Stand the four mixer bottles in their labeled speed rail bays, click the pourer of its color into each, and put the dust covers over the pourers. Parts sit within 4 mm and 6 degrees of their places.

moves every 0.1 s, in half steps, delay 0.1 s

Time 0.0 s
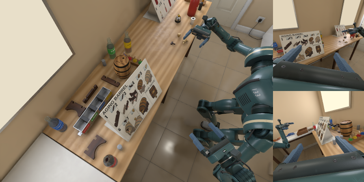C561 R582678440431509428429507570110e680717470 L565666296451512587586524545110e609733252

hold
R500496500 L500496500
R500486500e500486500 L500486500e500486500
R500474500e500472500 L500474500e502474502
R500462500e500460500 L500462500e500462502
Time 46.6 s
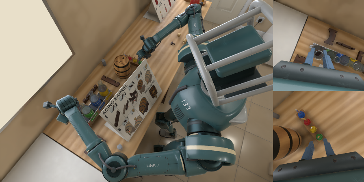C561 R501712439477592531582501558034e577639456 L406687316464593512532500595027e477645257

R492548513498502500500 L500540500
R490554517 L502528500
R490548515 L500516500
R492538511500500500500 L502512500
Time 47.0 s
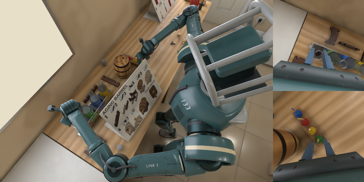C561 R499721441478593531582501557034e574642456 L405695316464593512532500595027e477649257

R495528509
R495522507 L502500500
R497512504
R500504502
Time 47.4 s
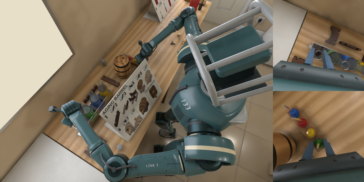C561 R498728444478593531582501557034e571644456 L406697316465593512532500595027e477650257

hold
R500500500500500500466 L500502500500500500516
R500500500
hold
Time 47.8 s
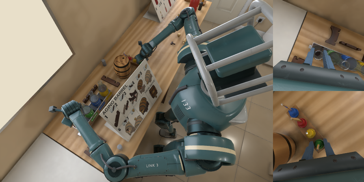C561 R497729444478592531582501557029e571645456 L406697316464593512532500595033e477650257

hold
R500496500 L502498498
R500482500 L506482497
R500462500 L513462494500500500505
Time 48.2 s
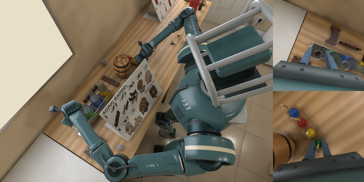C561 R498728444478593531582501557022e571644456 L406697316464593512532500595043e477650257

R500446498500498500500 L523440491
R497434495500496500500 L532432484e503462464
R493418489500490500500 L553442469500502500500e510472439
R489404478500482500500 L572464449500504500500
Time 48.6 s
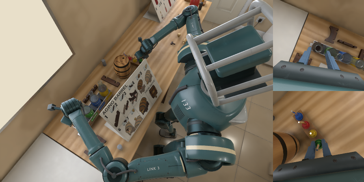C561 R497718443477593530581501558022e574641456 L410686314464593513532500595048e478645252

R483398461502478500500 L583488439500506500500
R477404448502476498500 L585510437498506498500
R468412437500474498500 L587528441498506498500
R463420428500472500500 L586538445500506498500
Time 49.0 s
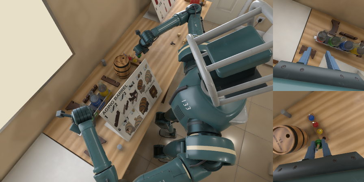C561 R494698436473592528572500569022e575640456 L427682303464592513535500594048e483645233

R457432419500472500500e423514500 L585546451e528514455
R449442412500470500500e404510493 L587552455500504498500
R442452405500470500500 L584560459
R441468403500470500500 L582564461
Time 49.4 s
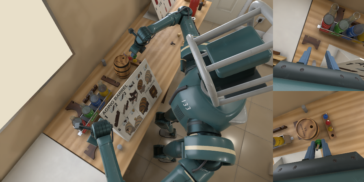C561 R486683420468592521557500582022e560643456 L445691293465593514538500592048e493649218

R439480403500470500500 L577572466500502498500
R436486405500470500500 L573574472
R434492404498470502500 L564578476500502500500
R432498406498468502500 L555576481
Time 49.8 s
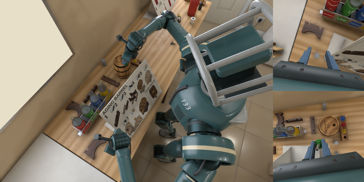C561 R473677399465593514537500593022e536645449 L462705286466593515540499592048e503654207

R430500406500468502500 L540562487
R430500406500470500500 L527544494
R430498406500470500500 L512522498
R430496408500470502500e434492436 L504508499
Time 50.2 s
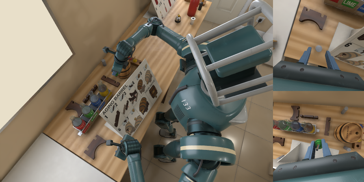C561 R458677379463593506516500599022e517647437 L471718283466593515540500592048e509658204

R428494407500470502500
R428492407498470502500
R428490409498470502500
R425486411498472502500
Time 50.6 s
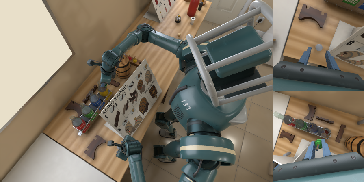C561 R442676357463593497491500600022e501645418 L471719283466593515540500592048e510659204

R425488417500476502500
R428494424500480502500
R441498444500488502500
R458500464
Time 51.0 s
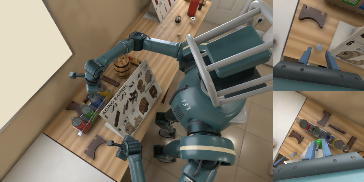C561 R428674342464593491476500597022e494642404 L471719283466593515540500592048e510659204

R476502483
R491504495
R498506502
R500506502
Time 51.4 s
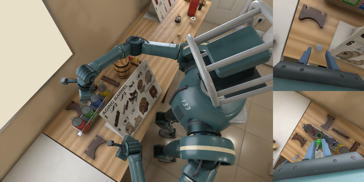C561 R423674337463593490474500597022e492642396 L471719283466593515540500592048e510659204

hold
R502502500
hold
hold
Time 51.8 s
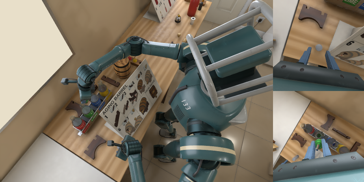C561 R423675337463593490474500597022e492642397 L471719283466593515540500592048e510659204

hold
hold
L500502500
hold
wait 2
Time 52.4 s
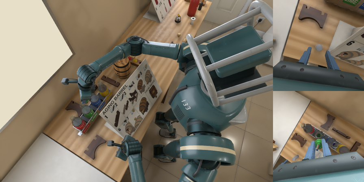C561 R423675337463593490474500597022e492642397 L471719283466593515540500592048e510659204

R482504496
R465508491
R461512489
R467514491
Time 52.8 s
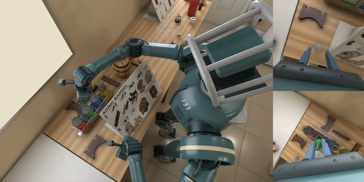C561 R418676336464593490474500597022e491642394 L471719283466593515540500592048e510659204

R480516495 L500500500
R492520499
R500522500
R500520500
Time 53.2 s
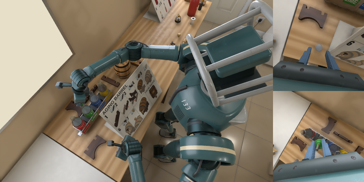C561 R415681335463593490474500597022e491644390 L471719283466593515540500592048e510659204

hold
R500504500
hold
hold
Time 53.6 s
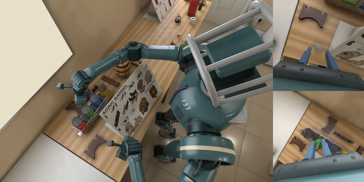C561 R415682335463593490474500597022e491644390 L471719283466593515540500592048e510659204

R500510500
R500520500
R500524500
R500524500
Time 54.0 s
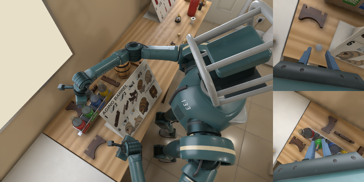C561 R415685335463593491474500597022e491645390 L471719283466593515540500592048e510659204

R500524500
R500532500
hold
hold
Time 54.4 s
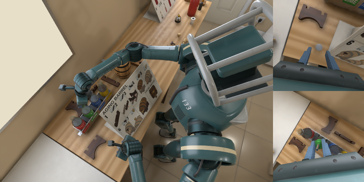C561 R415686335462592490474500597022e491646390 L472719283466593515540500592048e510659204

R500520500
R500508502
R500496502
R500486502
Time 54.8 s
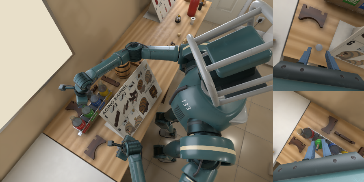C561 R415686335462592490474500597022e491646391 L471719283466593515540500592048e510659204

R500484500
hold
hold
hold
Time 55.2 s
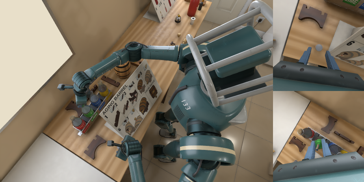C561 R415684335464593491474500597022e491645390 L471719283466593515540500592048e510659204

R500502500
R500510500500500500517
hold
hold
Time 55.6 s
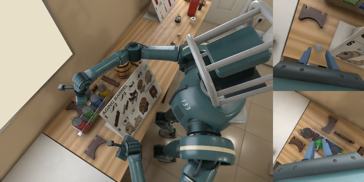C561 R415685335463593490474500597029e491646390 L471719283466593515540500592048e510659204

hold
R502500500
R508484503
R515462506
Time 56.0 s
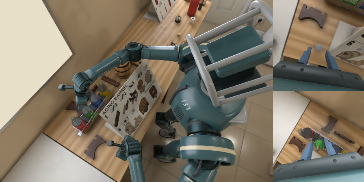C561 R415685335464593491474500597039e491646390 L471719283466593515540500592048e510659204

R523438507
R532430515500500500495
R545448538500508500500
R557474568500516502500
